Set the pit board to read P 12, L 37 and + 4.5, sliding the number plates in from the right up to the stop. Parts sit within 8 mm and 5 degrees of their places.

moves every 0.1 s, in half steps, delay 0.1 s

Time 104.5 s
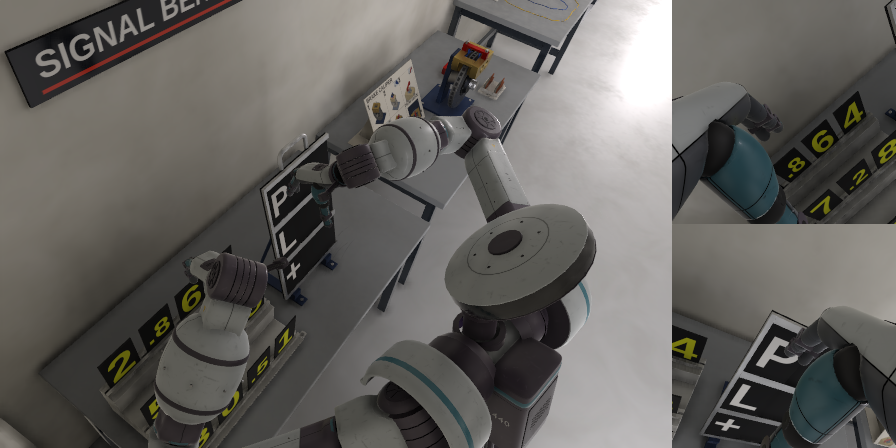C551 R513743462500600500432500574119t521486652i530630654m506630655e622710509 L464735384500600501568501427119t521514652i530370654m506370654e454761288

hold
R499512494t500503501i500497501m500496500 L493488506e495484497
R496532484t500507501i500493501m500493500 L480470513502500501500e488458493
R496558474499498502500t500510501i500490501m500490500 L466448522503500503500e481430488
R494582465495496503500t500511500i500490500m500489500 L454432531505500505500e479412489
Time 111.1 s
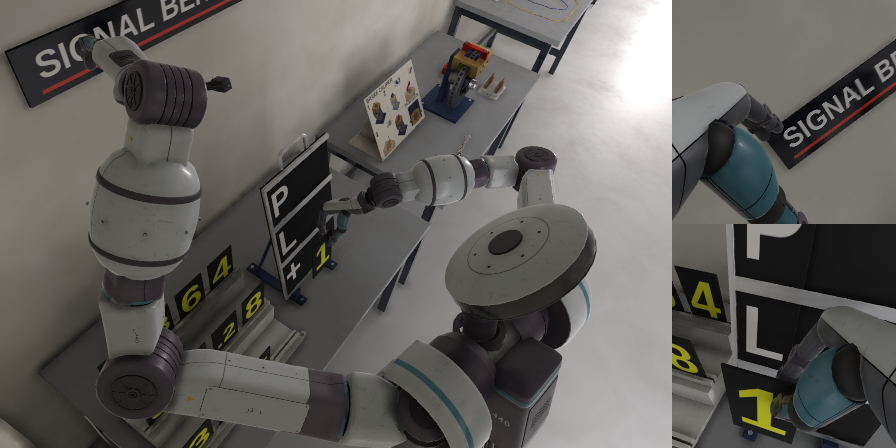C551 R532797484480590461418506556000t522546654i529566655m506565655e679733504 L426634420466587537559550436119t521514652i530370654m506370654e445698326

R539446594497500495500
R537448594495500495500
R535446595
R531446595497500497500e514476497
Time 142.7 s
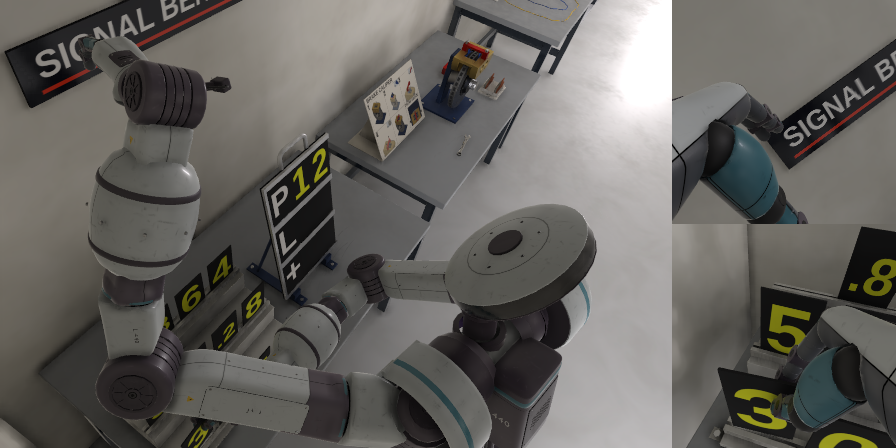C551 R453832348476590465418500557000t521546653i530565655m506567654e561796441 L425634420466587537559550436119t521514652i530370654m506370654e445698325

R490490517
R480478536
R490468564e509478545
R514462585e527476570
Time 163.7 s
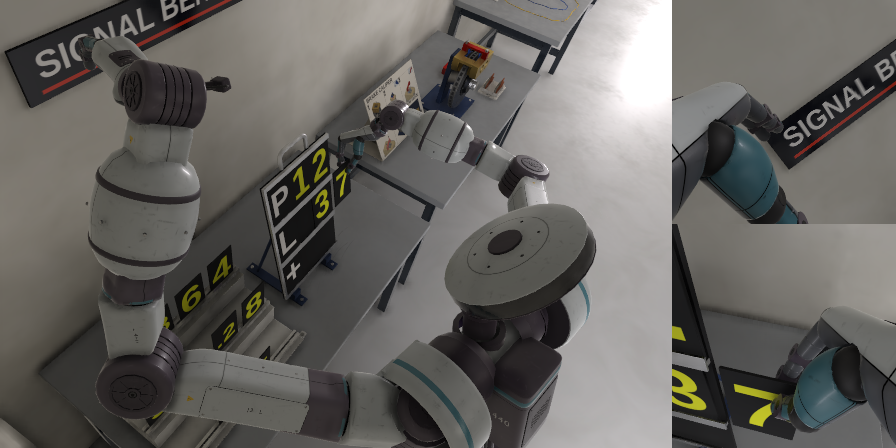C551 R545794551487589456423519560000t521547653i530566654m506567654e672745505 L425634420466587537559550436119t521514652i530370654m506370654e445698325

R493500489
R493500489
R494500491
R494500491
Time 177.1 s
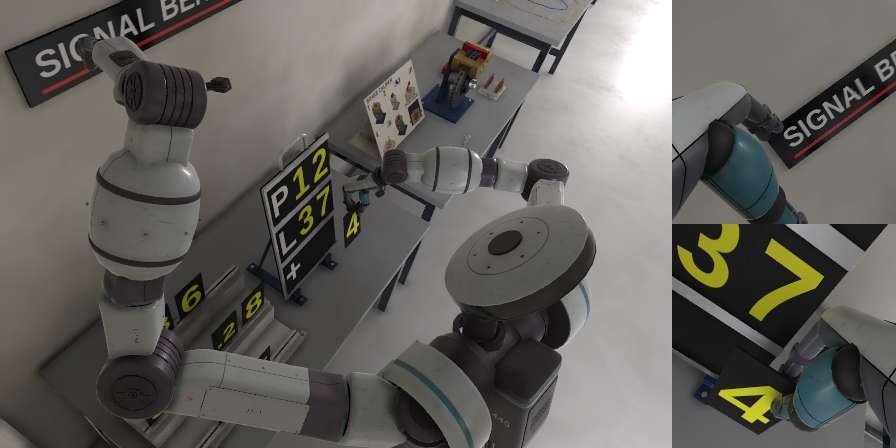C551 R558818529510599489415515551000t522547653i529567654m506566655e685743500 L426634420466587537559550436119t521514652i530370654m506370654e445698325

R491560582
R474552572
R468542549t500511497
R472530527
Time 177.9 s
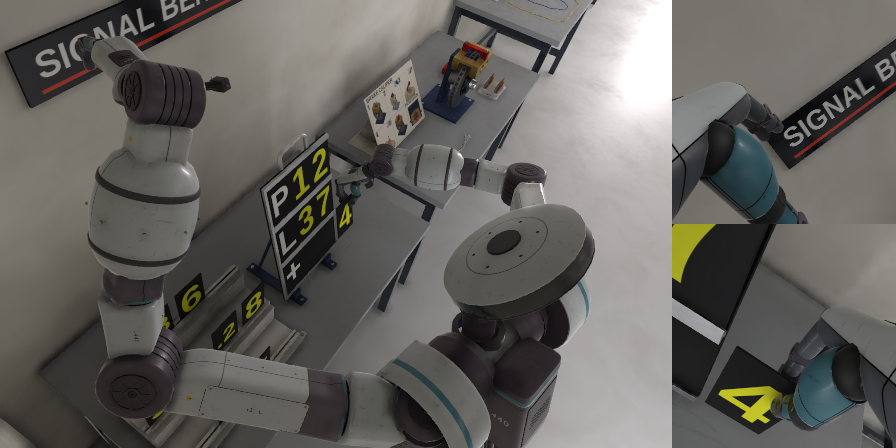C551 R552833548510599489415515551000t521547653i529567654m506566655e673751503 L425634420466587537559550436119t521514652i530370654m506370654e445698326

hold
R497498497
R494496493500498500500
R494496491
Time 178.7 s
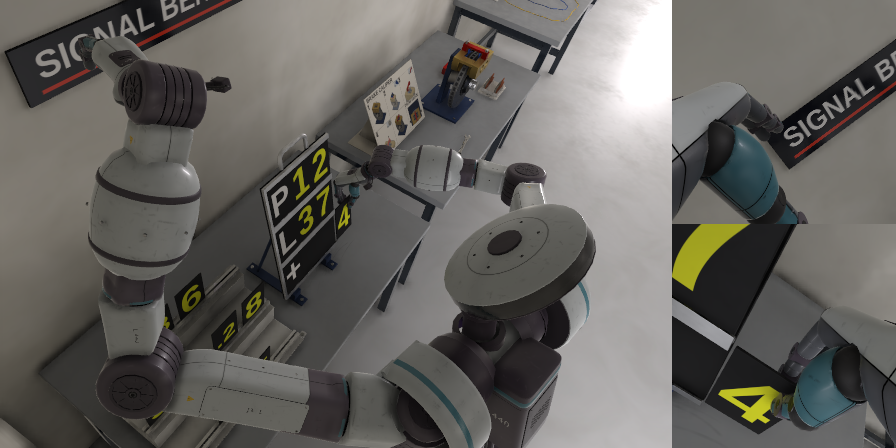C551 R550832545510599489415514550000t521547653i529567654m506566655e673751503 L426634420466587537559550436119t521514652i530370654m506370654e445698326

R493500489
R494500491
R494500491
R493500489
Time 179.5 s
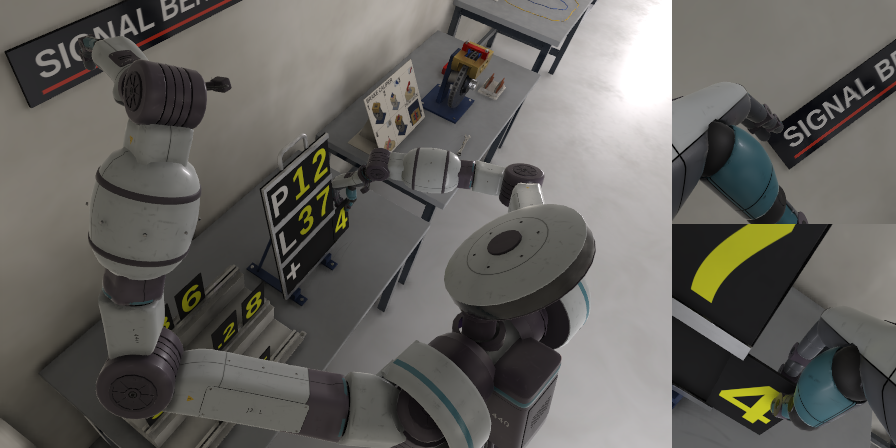C551 R548832542510599489415514550000t521547653i529567654m506566655e672752503 L426634420466587537559550436119t521514652i530370654m506370654e445698326

hold
R497500497e497492503
R493500489
R488498482
R483502473501500498500
R481500474
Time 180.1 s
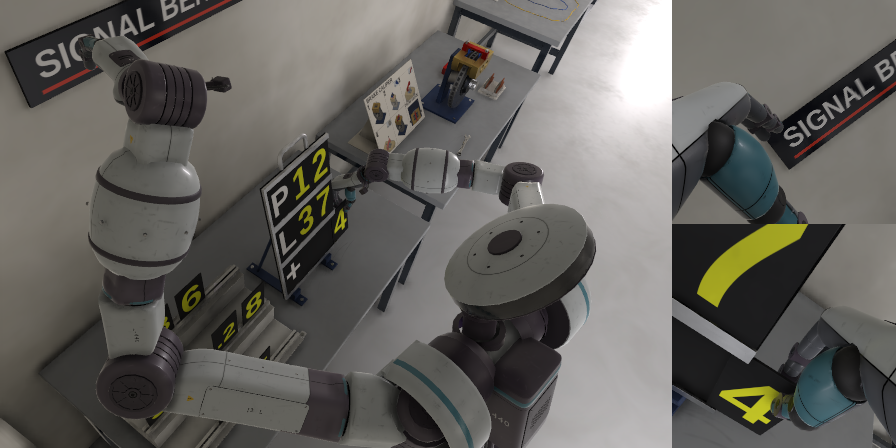C551 R546832539510599489415514550000t521547653i529567654m506566655e671751504 L426634420466587536559550436119t521514652i530370654m506370654e445698326

R485500479
R490500486t500507498i500496499m500497499
Rt500501500i500499500m500499500
R500500498t500499500i500501500m500501500
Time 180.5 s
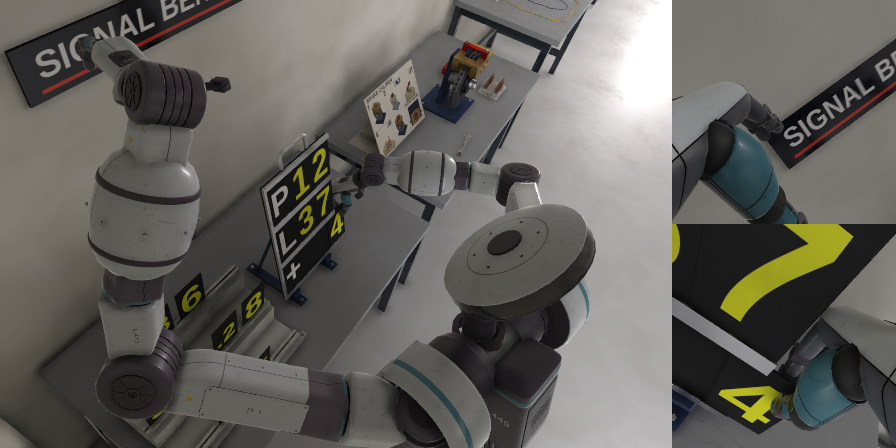C551 R543832535511599490415515550000t521547653i529568655m505566655e669752504 L425634420466587537559550436119t521514652i530370654m506370654e445698326

hold
Rt500499500m500501500
Ri500501500m500501500
Rt500496500i500504500m500504500
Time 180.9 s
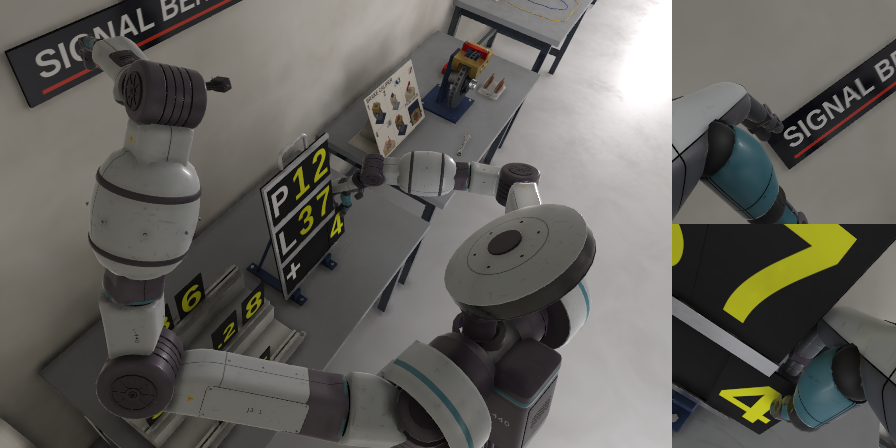C551 R544832535511599490415515550003t521545654i529569655m505567655e669752504 L426634420466587537559550436119t521514652i530370654m506370654e445698326

Rt500493499i500508499m500510499
Rt500490500i500510500m500512500
Ri500508500m500510500
Rt500496500
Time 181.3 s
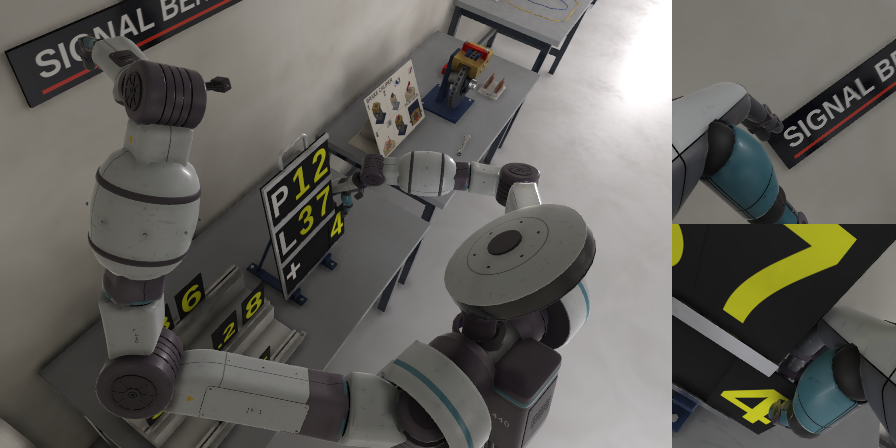C551 R544832535511599490415515550021t521537653i529578654m505578655e669752504 L426634420466587537559550436119t521514652i530370654m506370654e445698326

Ri500502500
hold
hold
R501500504496500501500
R505504511489504505500
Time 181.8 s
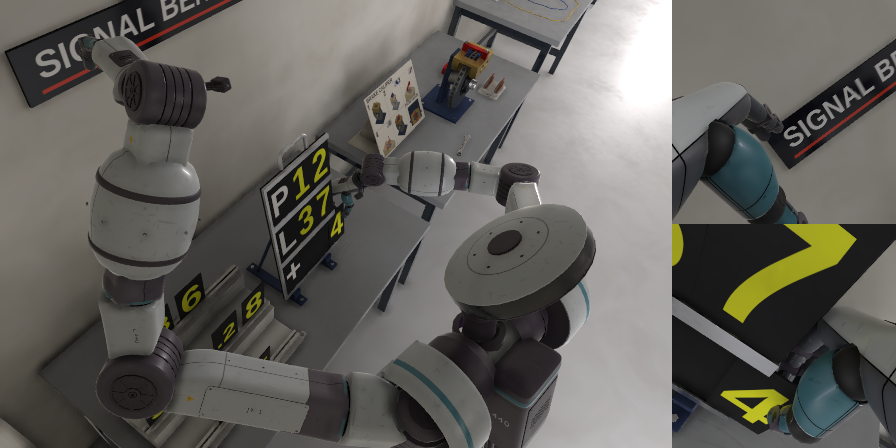C551 R544832535511599490415515550026t521535653i530581654m505582655e669752504 L426634420466587537559550436119t521514652i530370654m506370654e445698326

R511508520481508508500
R517514527476510510500
R516514531472510513500
R516516533470510513500
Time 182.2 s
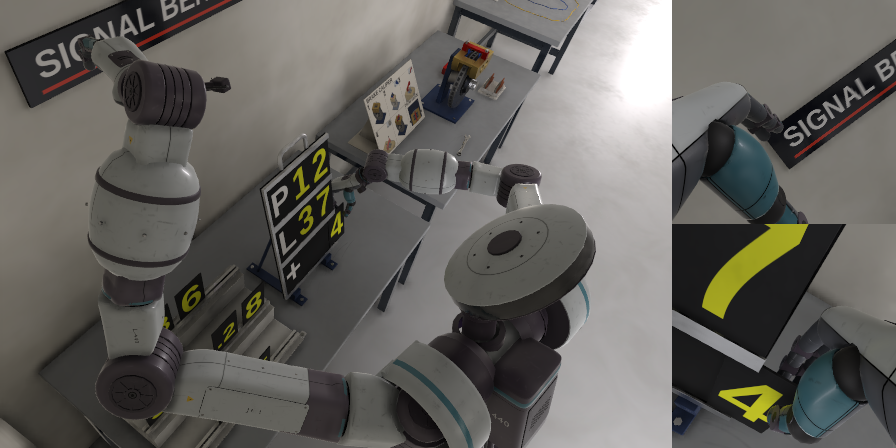C551 R546834539505597475417517552026t521535653i530581654m505582655e671753503 L426634420466587537559550436119t521514652i530370654m506370654e445698326

R516516531472510513500
R511514530476510512500
R504516526481508508500
R486520518489506505500
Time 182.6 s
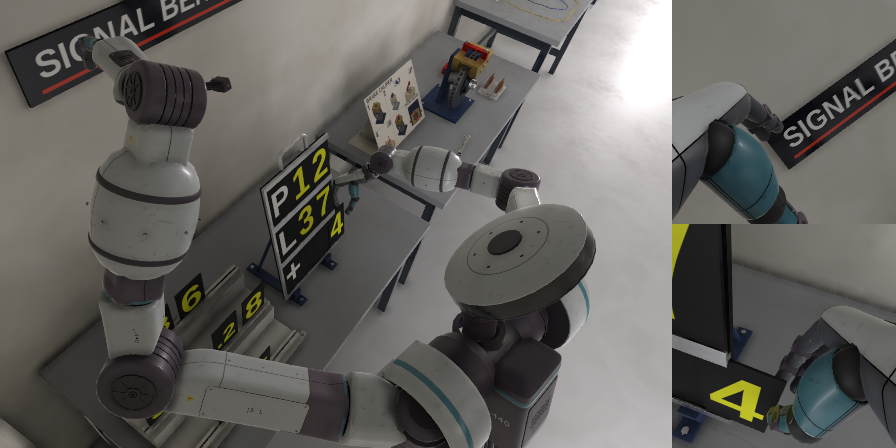C551 R548837545494590458419520554026t521535653i530581654m505582655e670757502 L426634420466587537559550436119t521514652i530370654m506370654e445698326

R471520499e470510503
R464514468498500500500e482502502
R467502448
R473500439
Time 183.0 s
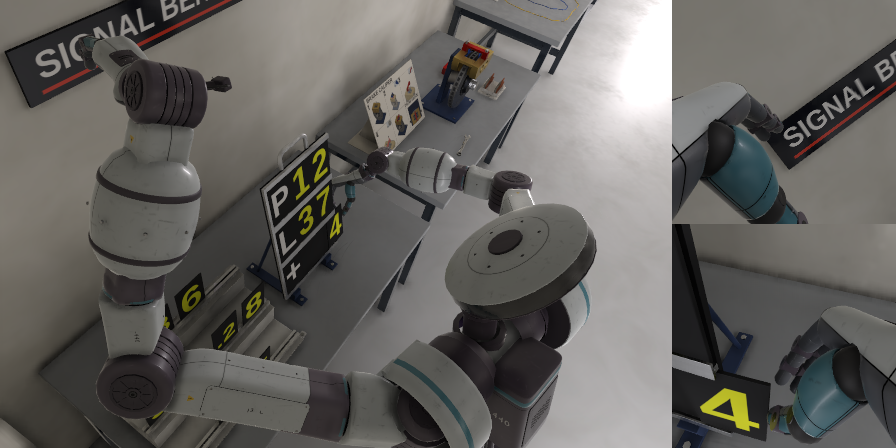C551 R542840542492588454419521555026t521535653i530581654m505582655e666759502 L425634420466587536559550436119t521514652i530370654m506370654e445698326

R477496448
R480496459
R485500471
hold
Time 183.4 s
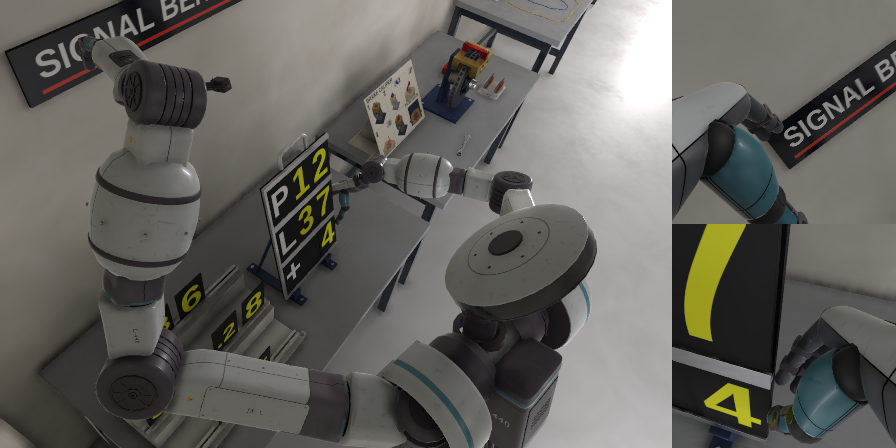C551 R538840532492589454419521555026t521535653i530581654m505582655e666759502 L426634420466587537559550436119t521514652i530370654m506370654e445698326

R497500495
hold
R500500500
R502500501
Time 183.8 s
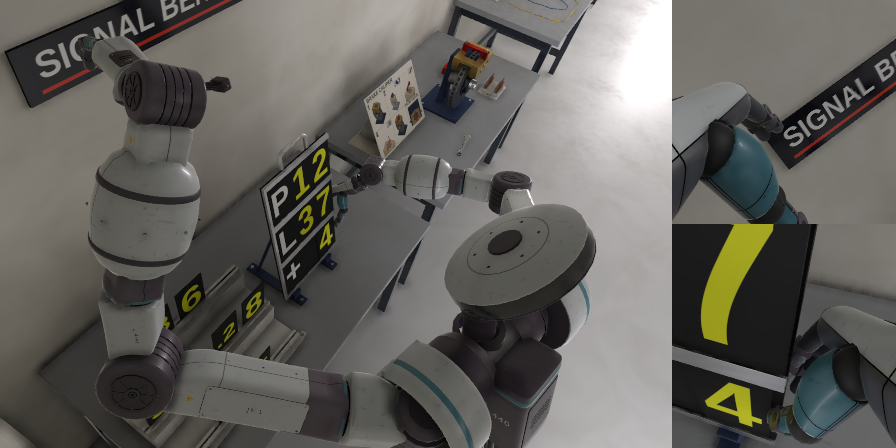C551 R537840531492589454419521555027t521534653i530581654m505582655e666759502 L426634420466587537559550436119t521514652i530370654m506370654e445698326

R512498518
R529496534
R555488532
R579480512502500501500
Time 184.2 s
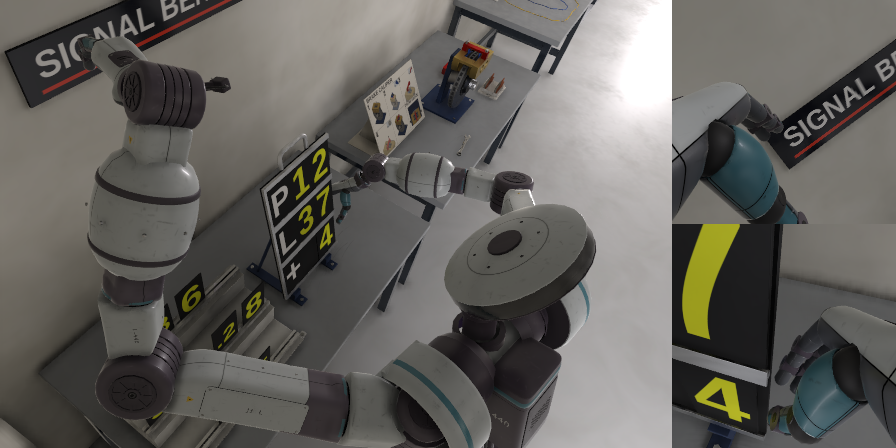C551 R543839536492588454419521555027t521534653i530581654m505582655e669758502 L425635420466587537559550436119t521514652i530370654m506370654e445698325

R584474474503500503500e593460484
R575470433503500505500e596456479
R547474405501500504500e581464477
R518476393501500504500e559474480
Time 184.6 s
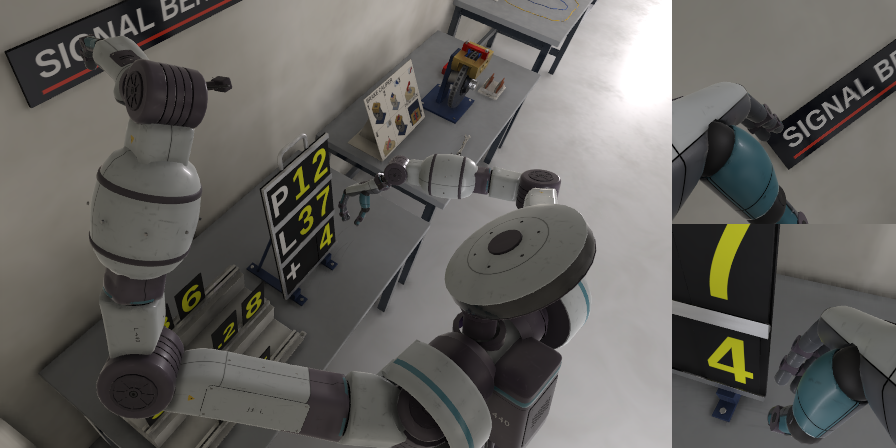C551 R558833525489590457419517556027t521534653i530581654m505582655e688750497 L426634420466587537559550436119t521514652i530370654m506370654e445698326

R490482387501500504500e532486488
R474488389501500506500e513498495
R460490392501500506500
R453490396501498504500
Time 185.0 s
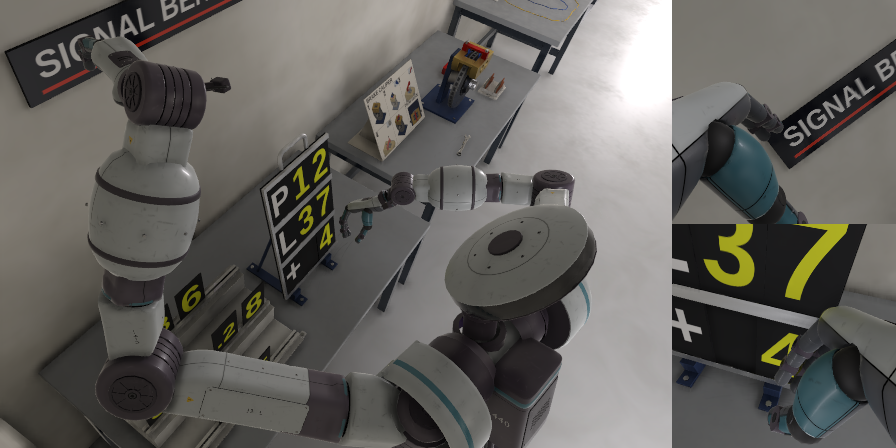C551 R553830502486590459418513556027t521534653i530581654m505582655e692749496 L425635420466587536559550436119t521514652i530370654m506370654e445698326

R447490397501498504500
R443492398501500506500
R439494399501500506500
R440494401503500505500e448542506
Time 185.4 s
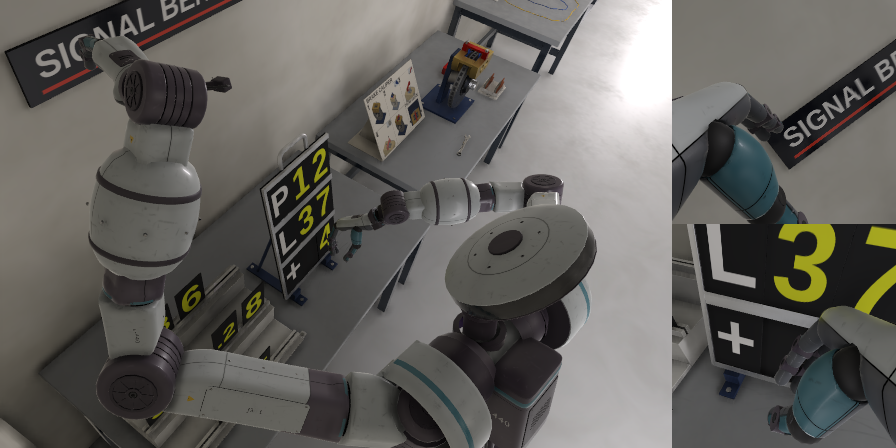C551 R541828481483590460418509556027t521534653i530581654m505582655e685757497 L426634420466587536559550436119t521514652i530370654m506370654e445698326

R438494404503500505500e440546506
R438494402503500505500e435552503
R440498401
R438494404503498503500
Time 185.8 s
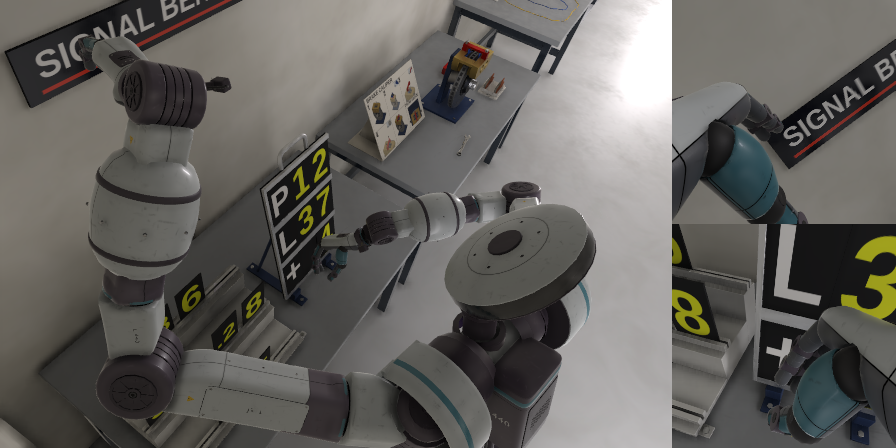C551 R528827461480591462418506557027t521534653i530581654m505582655e671767498 L426634420466587536559550436119t521514652i530370654m506370654e445698326

R438496404503498505500
R438496402e412560486
R436494402503500503500e406558483
R436494404503500503500e402556478
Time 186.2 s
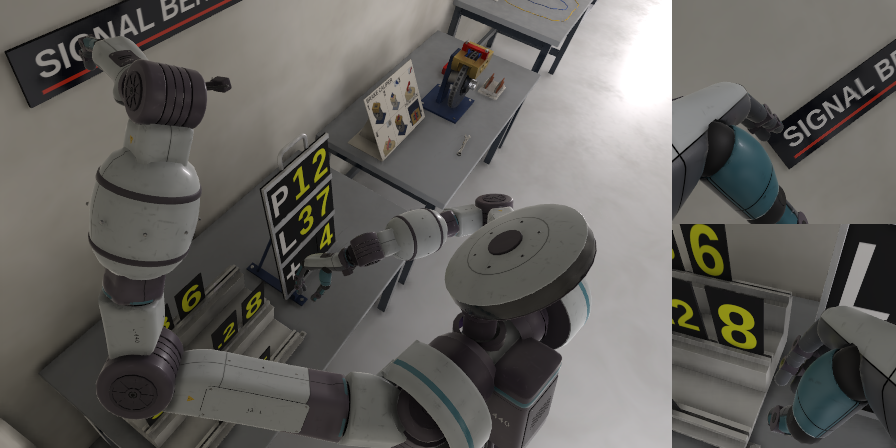C551 R514826441478591464417502556027t521534653i530581654m505582655e653780495 L426634420466587536559550436119t521514652i530370654m506370654e445698325

R438498402e401558472
R438498404503500503500e398554467
R438498404e396550461
R440500401e397546456
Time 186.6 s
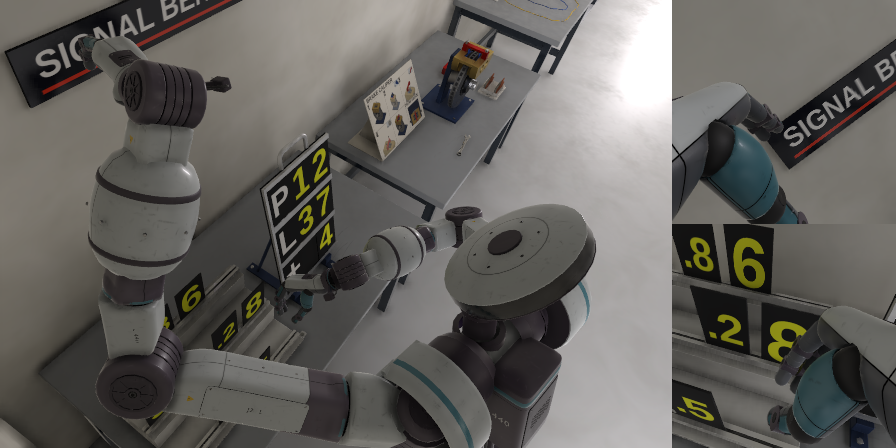C551 R501826421476591465417500556027t521534653i530581654m505582655e632791488 L425634420466587536559550436119t521514652i530370654m506370654e445698326

R442500403e400542452
R448504410e410536449
R461504429e431528459
R472504451e454518470
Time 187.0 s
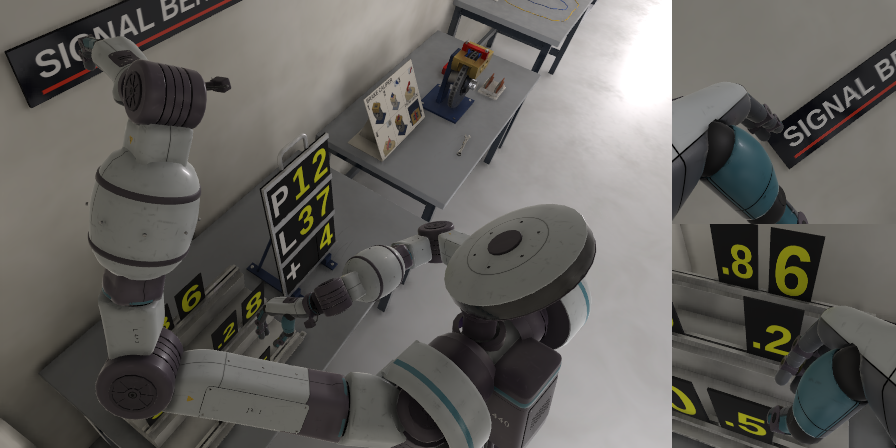C551 R490826403476591465417500556027t521534653i530581654m505582655e614799479 L425634420466587537559550436119t521514652i530370654m506370654e445698326

R486504477
R496500491
hold
hold
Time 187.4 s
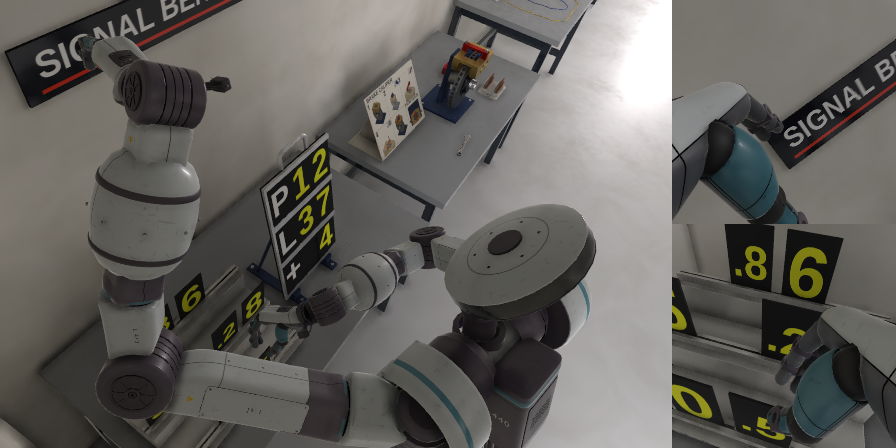C551 R488827400476591465417500556027t521534653i530581654m505582655e611800477 L426634420466587536559550436119t521514652i530370654m506370654e445698326

R499518502
R499538502t500502500i500499500m500497499
R500556502t500505500i500495500m500494499e518518490
R500560502500502500500e518518490
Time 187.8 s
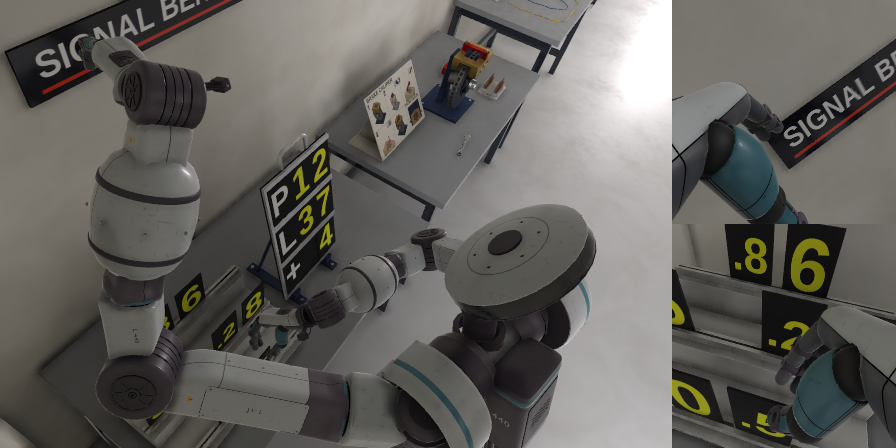C551 R488833400476591465417500556023t521536653i529580655m505579654e613802475 L425634420466587537559550436119t521514652i530370654m506370654e445698326

R500554500t500504500i500495500m500495500e516516490
R500540502t500504500i500495500m500496500
R502522500t500504500i500495500m500496500
Rt500504500i500495500m500496500
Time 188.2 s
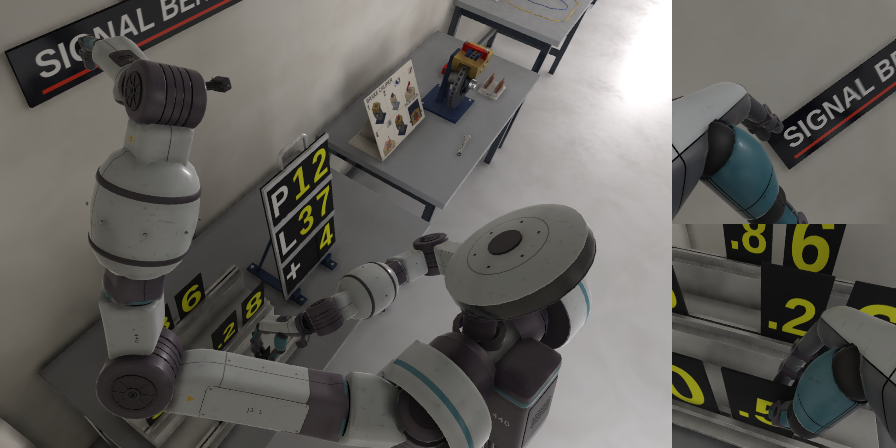C551 R488842400476591465418500557011t521542653i529573655m505573654e615805473 L426634420466587537559550436119t521514652i530370654m506370654e445698326

Rt500504500i500495500m500496500
Rt500504500i500495500m500496500
Rt500504500i500495500m500495500
Rt500504500i500496500m500495500
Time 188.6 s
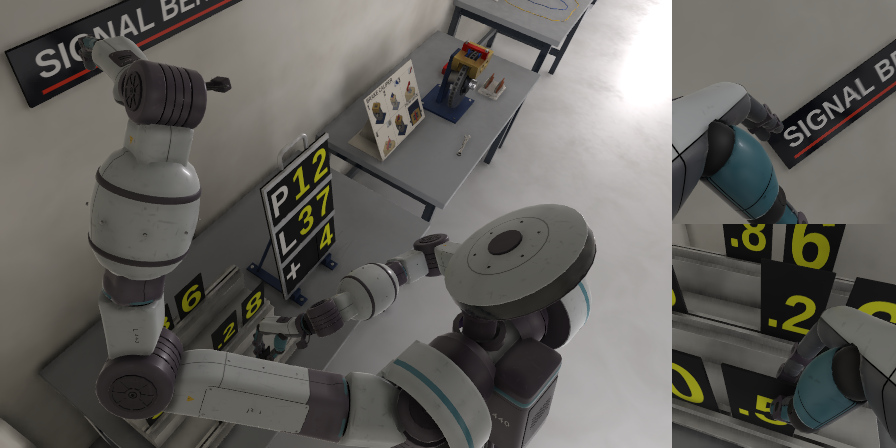C551 R488842400476591465418500557002t521545654i530567655m505567655e615805473 L426634420466587537559550436119t521514652i530370654m506370654e445698326

Rt500503499i500498499m501500500
R498498500t501507497i500496498m501500499
R500480500t501512496i500493497m501499498
R500456500m500497498
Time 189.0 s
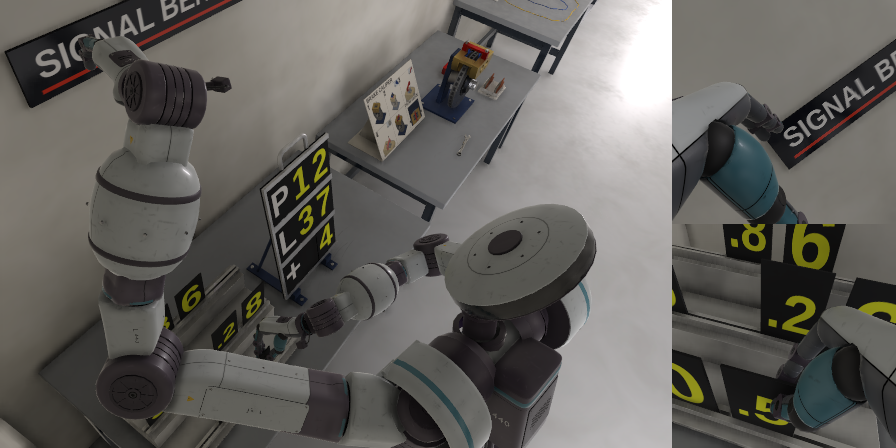C551 R488841400476591465418500557000t522547653i530567655m506568654e615805473 L425634420466587536559550436119t521514652i530370654m506370654e445698326

R500448500i500492497e485482514
R500454500e485482514
R500474500
hold
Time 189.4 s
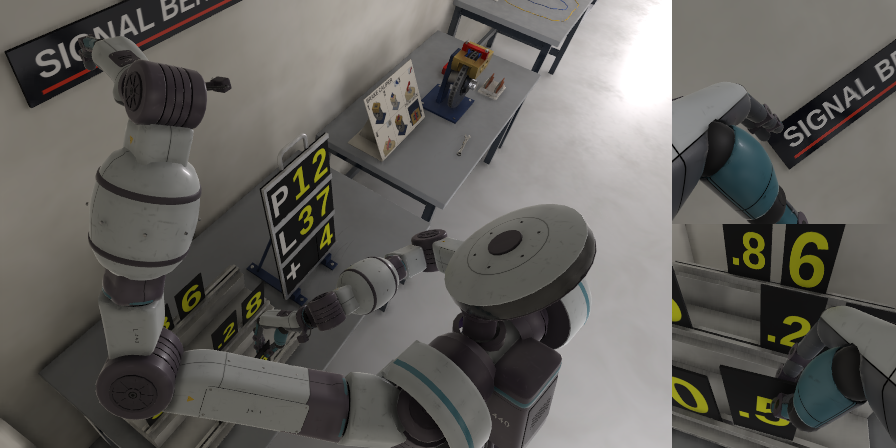C551 R488832400476591466418500557000t522547653i530567655m506568654e612802476 L426634420466587537559550436119t521514652i530370654m506370654e445698326

hold
hold
R513496520
R526494541
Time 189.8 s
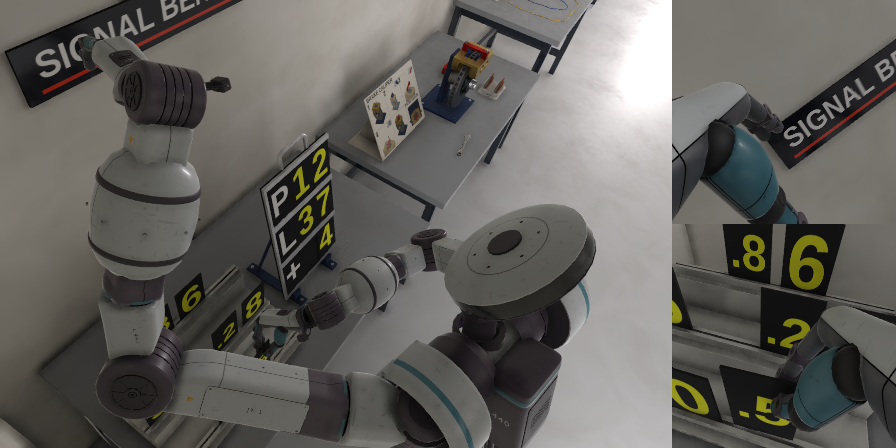C551 R489831401476591466418500557000t522547653i530567655m506568654e613802476 L425634420466587537559550436119t521514652i530370654m506370654e445698326

R541494568e567472542
R551496585e582462551
R556494596498500499500e592454552
R557496595e595454547
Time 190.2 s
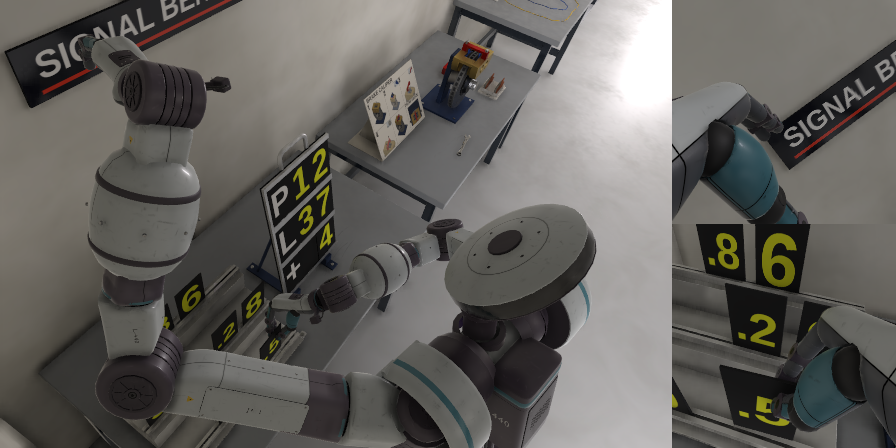C551 R499830417476591465418500557000t522547653i530567655m506568654e629795485 L426634420466587537559550436119t521514652i530370654m506370654e445698326

R556494596498500499500e595448543
R556498596497500497500e593446538
R556498596497502497500e590444532
R557498595497502497500e587442529
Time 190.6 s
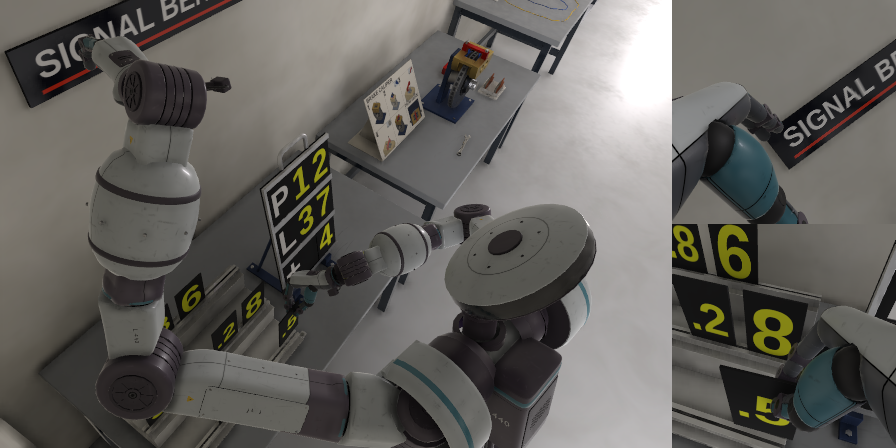C551 R511829437477591464418502557000t522547653i530567655m506568654e649784493 L426634420466587537559550437119t521514652i530370654m506370654e445698325

R557500595495500497500e586442523
R556498596495500497500e580440518
R556496596497502495500e575438515
R556498596497502495500e570440510
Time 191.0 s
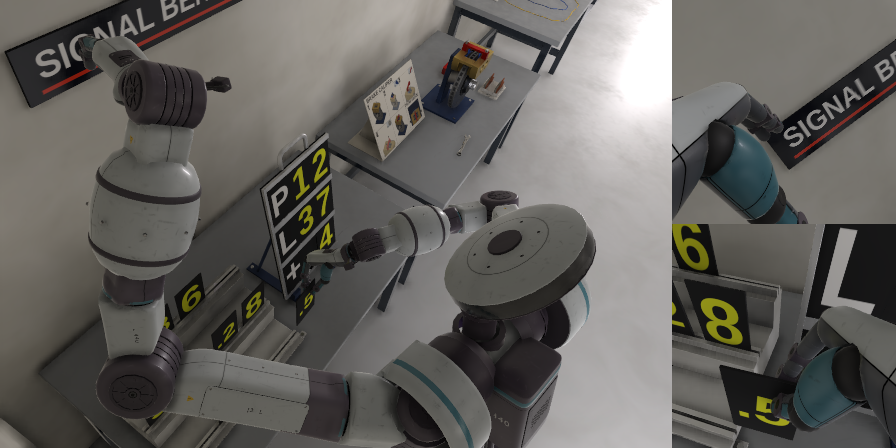C551 R523829457479590462419506558000t522547653i530567655m506568654e666771497 L426634420466587537559550436119t521514652i530370654m506370654e445698326

R556500596497500495500e567442507
R556500596495500497500e563444504
R556500596495502497500
R556500598497502495500
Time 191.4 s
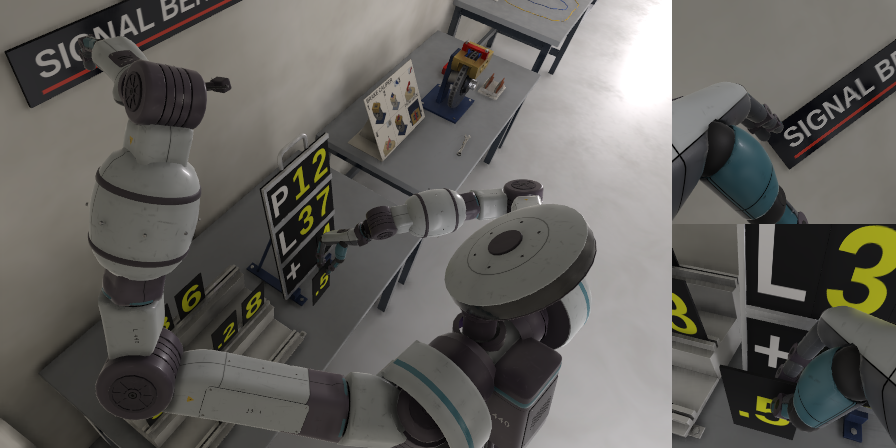C551 R535829476482590459419510558000t522547653i530567655m506568654e679760498 L425635420466587537559550436119t521514652i530370654m506370654e445698326

R554496598497502495500
R554498596497502495500
R552500597497502497500t502511497
R550500599497500497500e528466497
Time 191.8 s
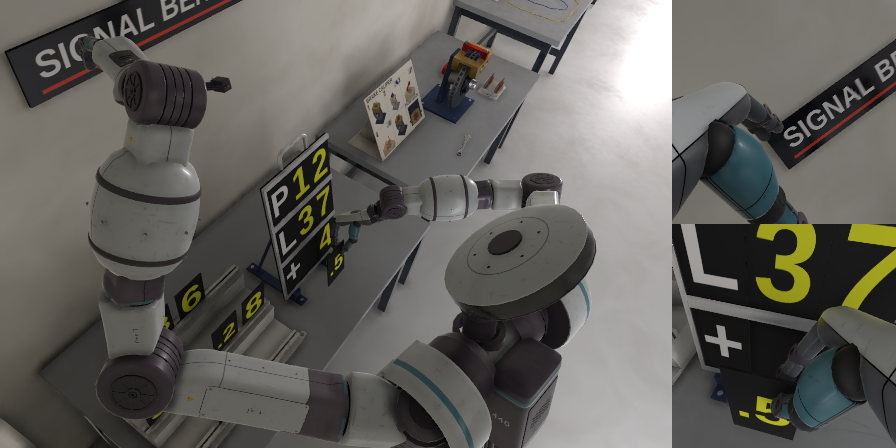C551 R546829496484589457420514559000t522547653i530567655m506568654e688752497 L426634420466587537559550436119t521514652i530370654m506370654e445698326

R549502602497500497500
R545502602497502497500
R538504602497502497500
R531504606499502496500
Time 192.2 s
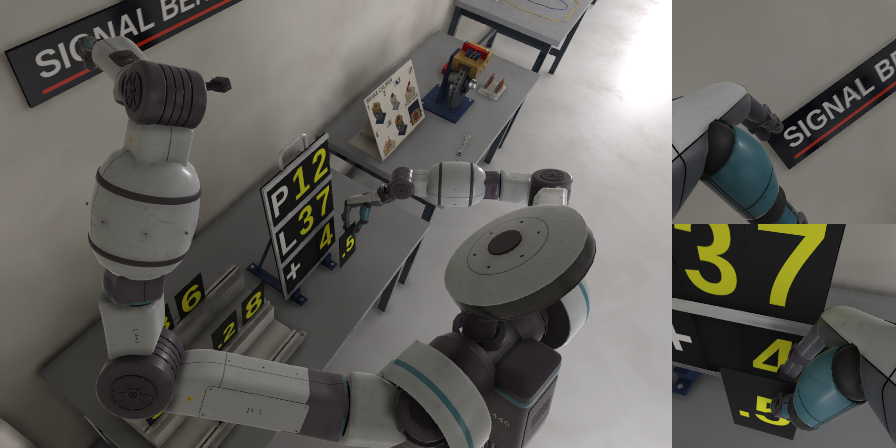C551 R556829517486588455421517558000t522547653i530567655m506568654e691748497 L426634420466587537559550436119t521514652i530370654m506370654e445698326

R521506608499500496500
R511508608
R491510601e450514516
R473514586e439518519
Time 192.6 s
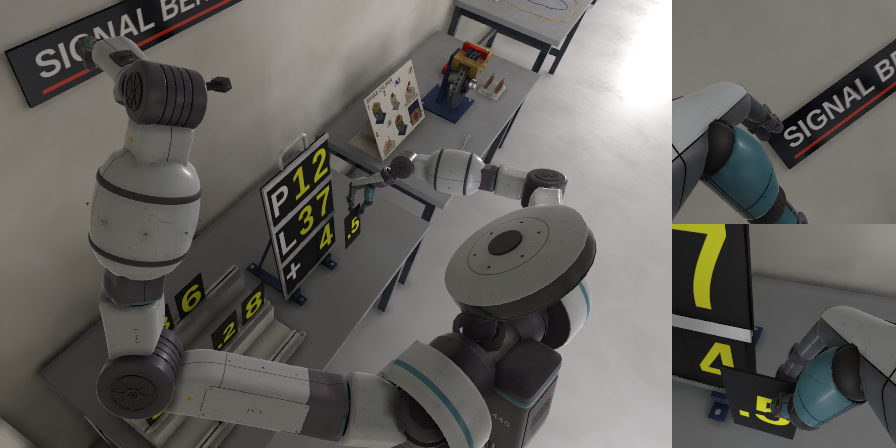C551 R559831539487588454421519558000t522547653i530567655m506568654e685751499 L426634420466587536559550436119t521514652i530370654m506370654e445698326

R463510560e442518516
R467510533e455516511
R479502515502502500500
R493500504
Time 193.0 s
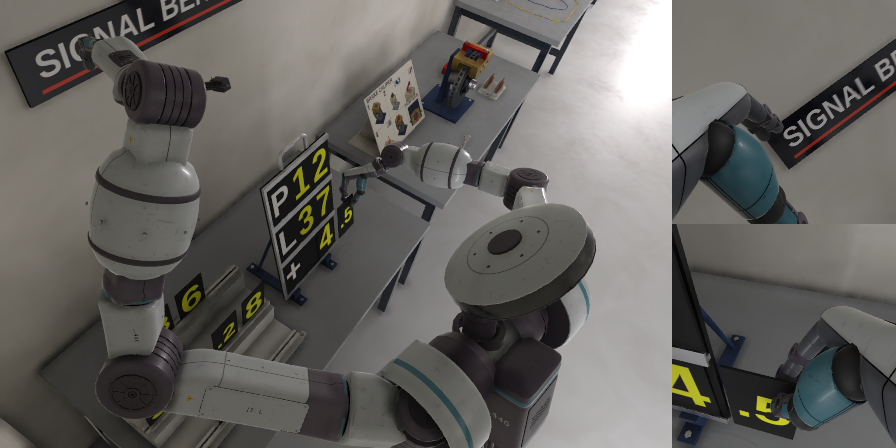C551 R552832548487588454421519558000t522547653i530567655m506568654e675754501 L425634420466587536559550436119t521514652i530370654m506370654e445698325

hold
hold
hold
R497502497
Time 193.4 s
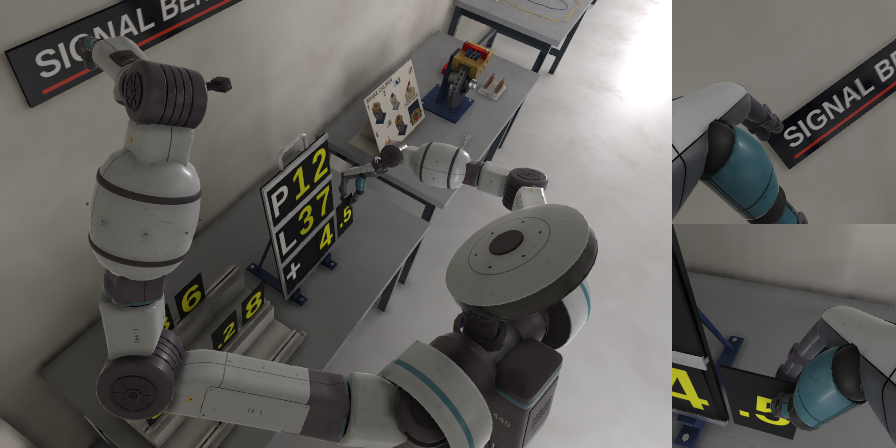C551 R552832548487588455421519559000t522547653i530567655m506568654e675754501 L426634420466587537559550436119t521514652i530370654m506370654e445698325

R496502493498498499500
R495500489
R495498489
R495498489
